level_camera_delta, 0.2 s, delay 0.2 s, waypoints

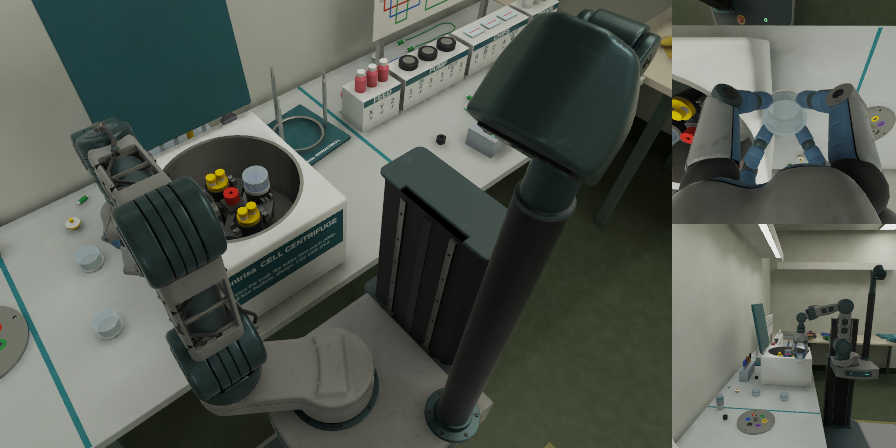R -347 787 586, -1 100 0, -99 -1 12, 50, tips 0 -34 156, 35 0 157, 0 35 157, -34 0 157. Base. Camera 1053, -1 77 64, 100 1 0

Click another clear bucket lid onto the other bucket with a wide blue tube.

R530470580500499499486t500522490i464500482m500464482r536500481 B501500500
